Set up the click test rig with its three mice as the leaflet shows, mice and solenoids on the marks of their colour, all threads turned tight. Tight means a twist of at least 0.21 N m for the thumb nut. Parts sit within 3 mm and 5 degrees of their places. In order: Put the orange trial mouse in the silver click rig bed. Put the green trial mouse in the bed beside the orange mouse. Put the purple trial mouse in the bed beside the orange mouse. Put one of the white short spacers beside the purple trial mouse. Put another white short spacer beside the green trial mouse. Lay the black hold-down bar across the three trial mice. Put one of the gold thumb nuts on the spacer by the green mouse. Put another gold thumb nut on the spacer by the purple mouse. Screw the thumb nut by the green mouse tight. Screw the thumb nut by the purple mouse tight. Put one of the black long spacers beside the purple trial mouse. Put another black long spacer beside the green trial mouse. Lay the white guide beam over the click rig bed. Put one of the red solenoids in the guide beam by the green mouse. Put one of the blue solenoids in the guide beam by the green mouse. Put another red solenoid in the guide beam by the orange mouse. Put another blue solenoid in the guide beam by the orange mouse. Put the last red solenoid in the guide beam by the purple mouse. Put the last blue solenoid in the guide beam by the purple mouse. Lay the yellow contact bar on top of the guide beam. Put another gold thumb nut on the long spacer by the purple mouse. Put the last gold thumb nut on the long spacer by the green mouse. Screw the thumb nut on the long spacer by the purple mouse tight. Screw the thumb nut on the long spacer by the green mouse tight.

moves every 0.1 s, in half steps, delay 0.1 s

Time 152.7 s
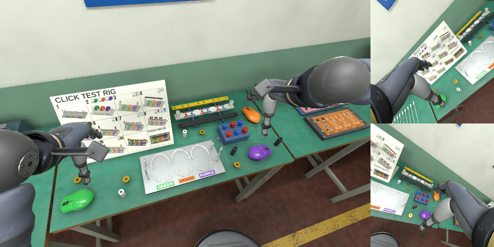C552 R550589330500600500490500599096t515488623i521606624m504606625r487607622l472604602e633550313 L445599300500600500510500401096t515512623i521394624m504394625r487393622l472396602e438605219

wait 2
Li501500500r500511501l500502501
Li502500500m501500500r500542494l502524507
Li502500500m502500500r502563467l506554496
Lm502500500r503551448l507561468
Ll505539455
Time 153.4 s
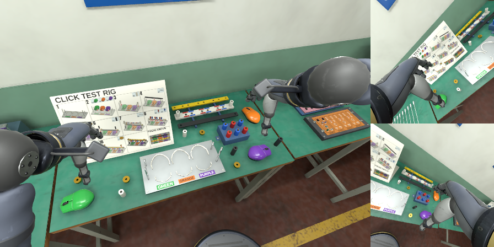C552 R550589330500600500490500599096t515488623i521606624m504606625r487607622l472604602e633550313 L445599300500600500510500401096t515512623i523395624m505394625r488437613l474423609e438605219

Ll501511465
Ll500500486
Lr500499495l501500495
Ll501499496
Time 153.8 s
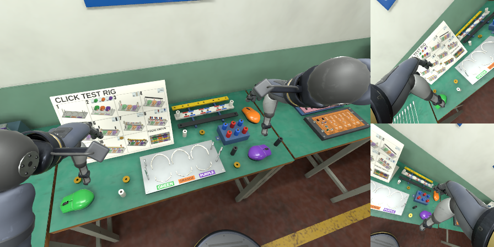C552 R550589330500600500490500599096t515488623i521606624m504606625r487607622l472604602e633550313 L445599300500600500510500401096t515512623i523394624m506394625r490461570l478462563e438605219

Ri501500500r500489501l500498501 Lr500500498l501500498
Ri502500500m501500500r500458494l502476507 Lr500500499l500499499
Ri502500500m502500500r502437467l506446496
Rm502500500r503449447l507439468
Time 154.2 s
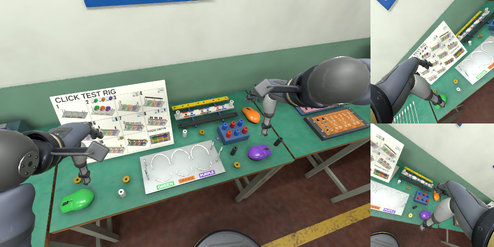C552 R550589330500600500490500599096t515488623i522605624m504606625r487577620l473589608e633550313 L445599300500600500510500401096t515512623i523394624m506394625r490460567l479461560e438605219

Rr502477457l505461455
Rl501489465
Rl500500486
Rr500500498l501500496
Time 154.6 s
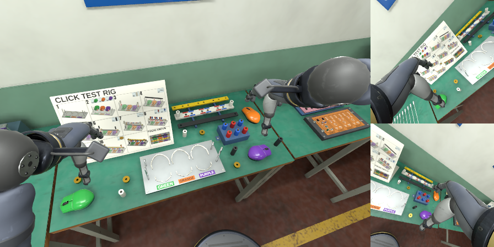C552 R550589330500600500490500599096t515488623i523606624m506606625r490539571l479538566e633550313 L445599300500600500510500401096t515512623i523394624m506394625r490460566l479461560e438605219

Rr500500498l501500498 B503500506
Rr500500498l501500498 B510500521
Rr500500498 L498500501 B518501540
Rl500500499 L496502502 B524501552
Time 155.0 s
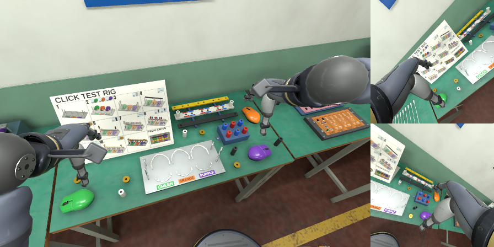C552 R546589331500600500486499599096t515488623i523606624m506606625r490539569l479538561e627550320 L442598297500600500514500401096t515512623i523394624m506394625r490460566l479461560e438605214

R493502504r500500498 L494504501 B526501553
Rr500501499l500501499 B522501545
Rr500501499 B514500530
L505496497
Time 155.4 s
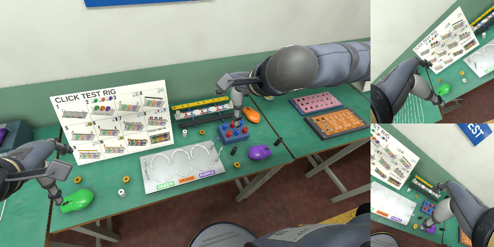C552 R529590336500600500473500596096t515488623i523606624m506606625r490539567l479538560e614550333 L431599288500600500527500404096t515512623i523394624m506394625r490460566l479461560e439605206

R509496495 L508496498
hold
hold
hold
